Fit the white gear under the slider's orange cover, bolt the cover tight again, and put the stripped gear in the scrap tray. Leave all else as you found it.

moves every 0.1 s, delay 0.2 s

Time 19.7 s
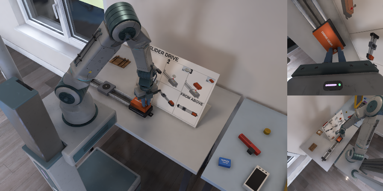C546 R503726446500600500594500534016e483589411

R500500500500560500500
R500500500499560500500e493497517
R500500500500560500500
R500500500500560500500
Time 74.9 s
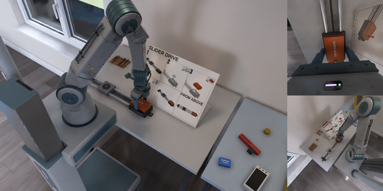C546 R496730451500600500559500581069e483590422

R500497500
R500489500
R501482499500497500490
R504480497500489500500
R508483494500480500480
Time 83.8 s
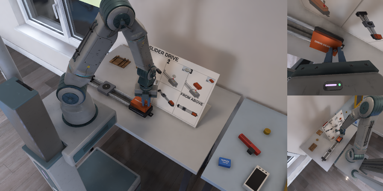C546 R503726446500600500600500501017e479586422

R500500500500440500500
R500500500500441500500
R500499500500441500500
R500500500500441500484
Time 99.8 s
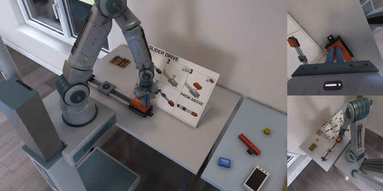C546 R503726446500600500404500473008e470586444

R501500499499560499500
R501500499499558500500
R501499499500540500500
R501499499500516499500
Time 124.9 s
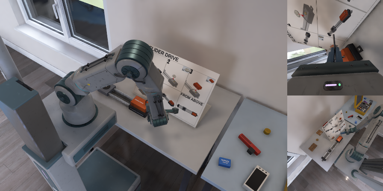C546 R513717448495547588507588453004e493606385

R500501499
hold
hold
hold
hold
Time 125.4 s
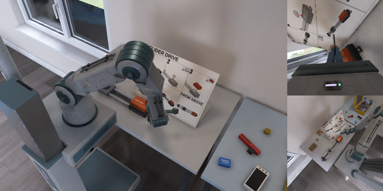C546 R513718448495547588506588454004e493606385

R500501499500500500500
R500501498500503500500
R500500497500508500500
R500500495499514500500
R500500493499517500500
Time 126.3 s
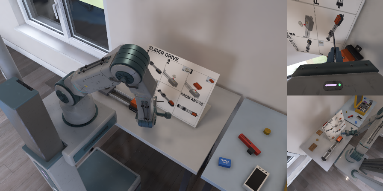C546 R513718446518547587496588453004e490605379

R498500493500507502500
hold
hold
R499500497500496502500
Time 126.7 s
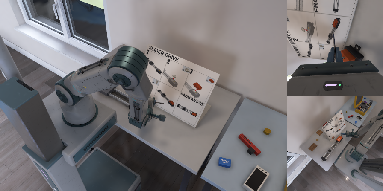C546 R513718445532546583488589455004e488605376

R499500499500491502500
R499500500499489502500
R500500502499489501500
R500499501500492500500
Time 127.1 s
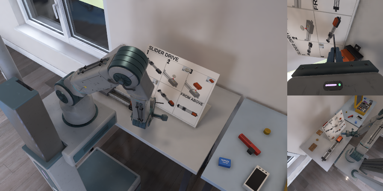C546 R513718445527546585490589455004e488605377

R500497500
R499495500
R499494500
R500496500
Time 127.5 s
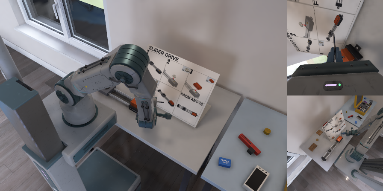C546 R513717445517547587494588454004e489605379

hold
hold
hold
R500488500499500500500
R500475500498501501500
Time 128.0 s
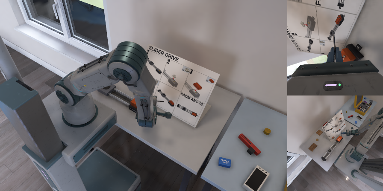C546 R513716445517547587495588453004e488603380

R500461500495501502500
R500451499491502504500
R499444500488503505500
R497442505486503506500
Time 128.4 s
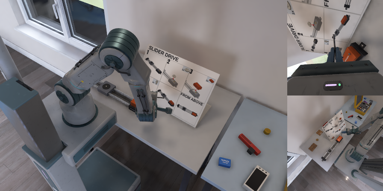C546 R513706445517550585493586450004e480593386

R491452519484503507500
R485466535483504508500
R481483549484505508500
R479495555486504507500
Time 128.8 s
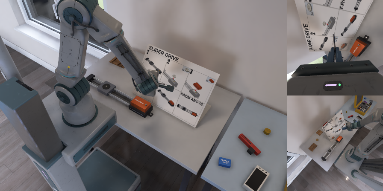C546 R512686446516566573485575436004e449574409

R478501556487504506500
R477502556487504506500
R477501553487504506500
R479501549488503506500
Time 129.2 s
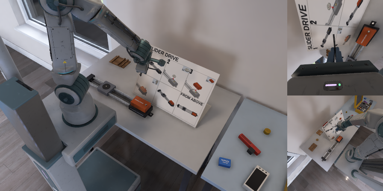C546 R502680470512584552473554420004e434571419

R481501548489503506500
R480502548488504506500
R479502550487504506500e539508520
R478501553487504506500e541513529
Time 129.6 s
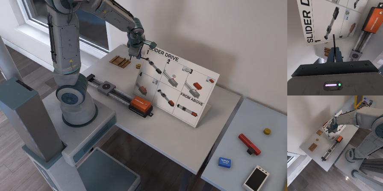C546 R493680492506593535466535413004e439572423

R477503554486504506500e540518540
R476508554486504506500
R477516553486504506500
R479528548485504506500
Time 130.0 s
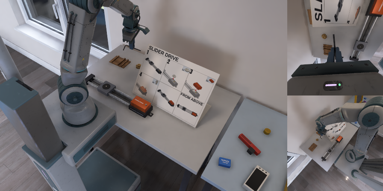C546 R484681511501598518460517410004e456577435

R481537543485504506500
R482543540486504506500
R482544538486504506500
R482545538486503506500e507564558
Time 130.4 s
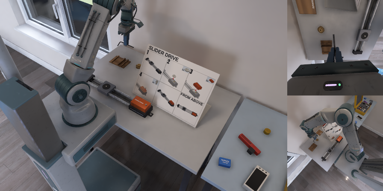C546 R474692535491599493453490412004e467593462

R482544537487503506500
R485543533489503506500
R488539527491503504500
R492535518494502503500
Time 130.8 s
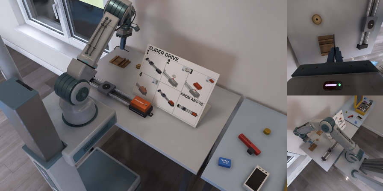C546 R466711551481594473451467419004e470620487

R495530510497501501500
R499524504
R499518501500500500500
R500509500
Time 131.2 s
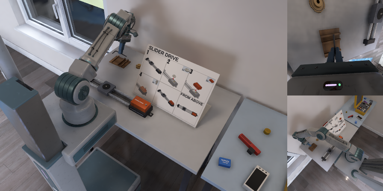C546 R462726560476590464450457425004e465642500

hold
hold
hold
hold
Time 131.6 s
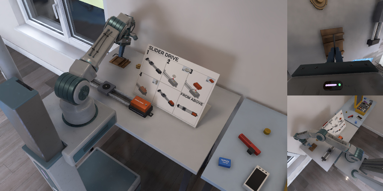C546 R461731560476590464450457425004e465645501

R501503500497499500500
R501506500495498499500
R500508500494497498500
R500507500495497497500
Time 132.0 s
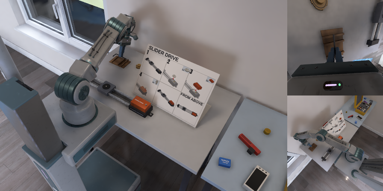C546 R462732560476589461451455426004e464647501

R501507499497498498500
R500506500498498499500
R501505500
R500506500499500500510
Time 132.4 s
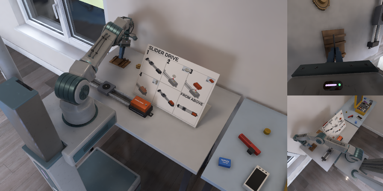C546 R462734560481587455452452427004e460654504

R500504500500500500507
hold
hold
hold
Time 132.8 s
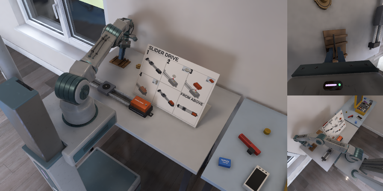C546 R462737560481587454453451427011e459658505

hold
R501490500
R503481500501499500506
R513474496505495499500
R523474490510490499509e521449480
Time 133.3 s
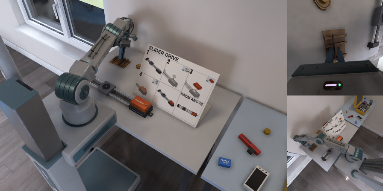C546 R462734560481587454453451427014e459656505

R533480483515485498500e529440469
R539490478519481498510e531442462
R541495476520480498500e529448457
R540495477520480497507e527456456
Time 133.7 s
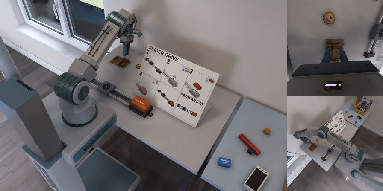C546 R471726556489593464463463415026e467637497

R535496480518482497500
R529500483515485498500
R519507489509490499500
R509512495504496500500
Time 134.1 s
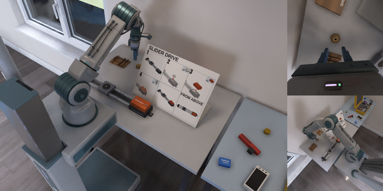C546 R489724546499600493492493401043e479618480

R502510499502499500500
hold
R500499500500500500500
hold
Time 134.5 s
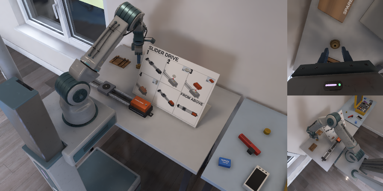C546 R493728544500600500499500400043e483616475

hold
hold
hold
R500510500500500500494
R500519500500500500493
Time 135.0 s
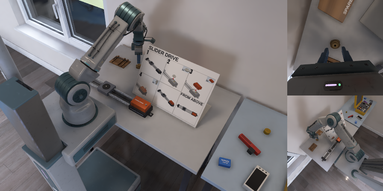C546 R493727544500600500499500400043e483616475

R500523500
R501521500
R500516500
R500510500
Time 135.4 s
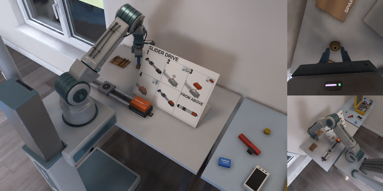C546 R493734544500600500499500400036e484620477

R500504500
hold
hold
R500500500500500500464
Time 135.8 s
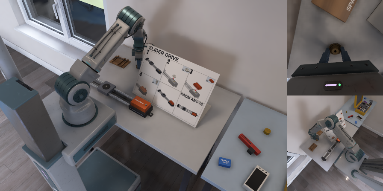C546 R493739544500600500499500400036e484623479

hold
hold
hold
hold
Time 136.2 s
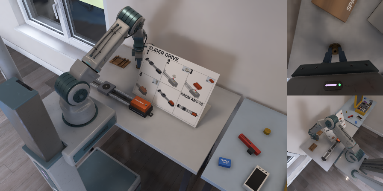C546 R493739544500600500499500400021e484623479

hold
R500488499
R500475499
R501459499e497478486
R505450498e498475481
R521450491e502477476
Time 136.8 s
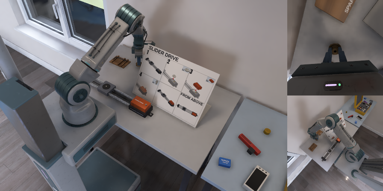C546 R493732544500600500499500400021e483620477

R537459483e508484474
R549475477e516494475
R555489474e520502477
R558498473e521508480
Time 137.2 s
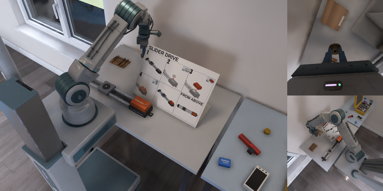C546 R501714540500600500499500400021e484610467

R559500472e521512482
R559501472e521514483
R558504472e521517485
R557510473e521522487
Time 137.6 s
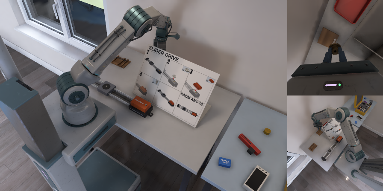C546 R529711528500600500499500400021e493613458

R554517474e522528490
R545522478e519529493
R534524484
R520524491
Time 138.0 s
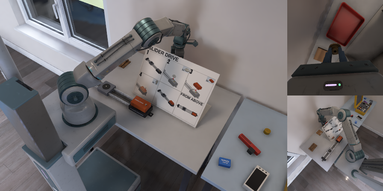C546 R553716517499600500499500400021e503623453

R508521496
R502512499
hold
hold
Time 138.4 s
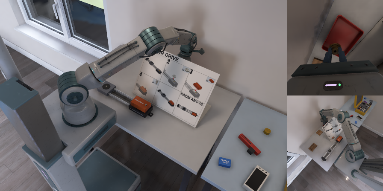C546 R560725513500600500499500400021e508632452

hold
R500508501
R501516502
R501522501
R500521500
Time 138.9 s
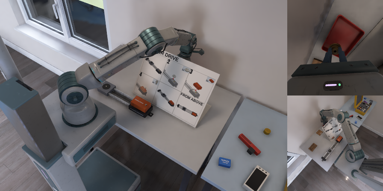C546 R560727513500600500499500400021e508633453

R500516500
R500511500
R500508500
R500506500500500500514
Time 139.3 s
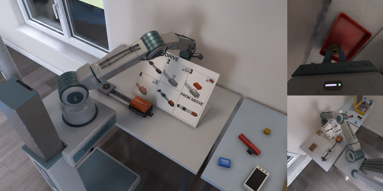C546 R561735514500600500499500400021e509638455

R500504500
hold
hold
hold
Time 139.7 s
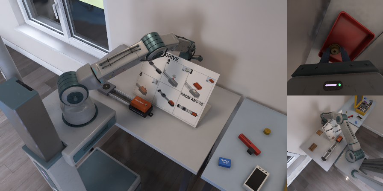C546 R561738514500600500499500400035e509640455

hold
R500493500
R500482500500500500503
R500468500e497482494
R499458500500500500513e495478493
R500453500e493476494
R500453500500500500514e492477495
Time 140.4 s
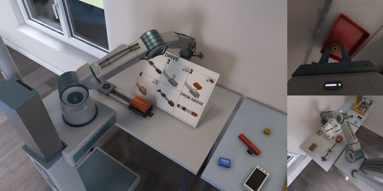C546 R561730514500600500499500400038e508635454

R500455500e492480496
R500459500500500500505e493484497
R500468500
R500479500
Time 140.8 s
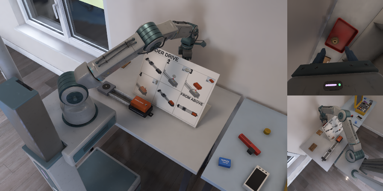C546 R561711514500600500499500400065e505626451

R500490500
hold
hold
hold
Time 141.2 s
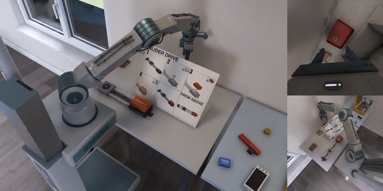C546 R561701514500600500499500400070e503622451

hold
hold
hold
hold
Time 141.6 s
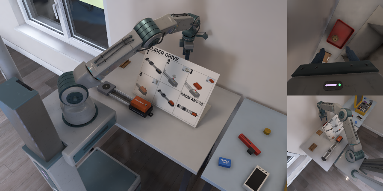C546 R561701514500600500499500400070e503622451

hold
hold
hold
hold
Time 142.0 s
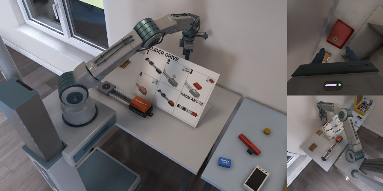C546 R561701514500600500499500400070e503622451

done
